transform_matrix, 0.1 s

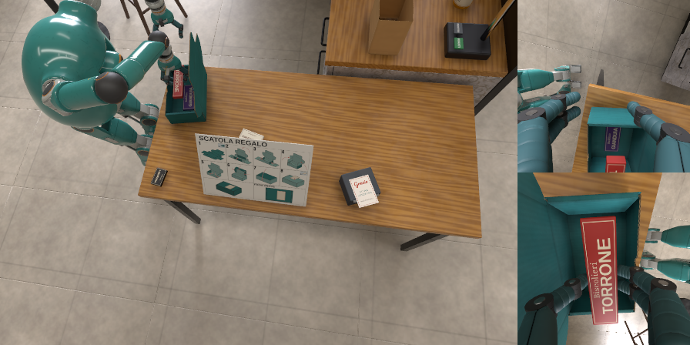R 413 -53 145, -1 -2 -100, -100 -2 1, 36, tips 0 -29 145, 12 24 146, -12 25 146. L 375 163 164, 0 -1 -100, 100 2 0, 66, tips 0 42 146, 12 -41 147, -12 -41 147. Base. Camera 848 -910 1364, -8 33 -94, 100 -1 -8
right matrix: 0.022 -1.000 -0.011 0.413 -1.000 -0.022 -0.020 -0.053 0.019 0.012 -1.000 0.145; gripper: 0.036; thumb: 0.000 -0.029 0.145; index: 0.012 0.024 0.146; middle: -0.012 0.025 0.146
left matrix: -0.024 1.000 0.004 0.375 1.000 0.024 -0.006 0.163 -0.006 0.004 -1.000 0.164; gripper: 0.066; thumb: 0.000 0.042 0.146; index: 0.012 -0.041 0.147; middle: -0.012 -0.041 0.147
base: 0.000 0.000 0.000

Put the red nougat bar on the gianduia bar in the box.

right matrix: 0.023 -1.000 -0.010 0.415 -1.000 -0.022 -0.018 -0.053 0.018 0.010 -1.000 0.141; gripper: 0.021; thumb: 0.000 -0.016 0.141; index: 0.012 0.015 0.144; middle: -0.012 0.016 0.143
left matrix: -0.024 1.000 0.004 0.376 1.000 0.024 -0.004 0.162 -0.004 0.004 -1.000 0.164; gripper: 0.067; thumb: 0.000 0.043 0.146; index: 0.012 -0.040 0.147
